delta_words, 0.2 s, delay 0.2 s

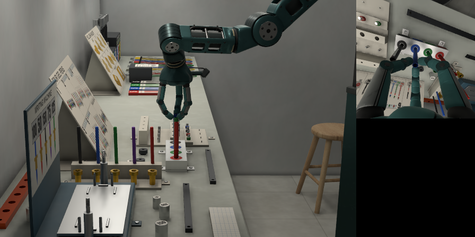R -3 428 1693, 0 100 -1, -21 -1 -98, 14, tips 0 -16 152, 13 7 152, -13 8 152. Base. Camera 564, 0 25 97, 100 -1 0

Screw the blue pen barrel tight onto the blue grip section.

R right 2 ccw 56 open 7t500497500i503502500m497502500 B500500500
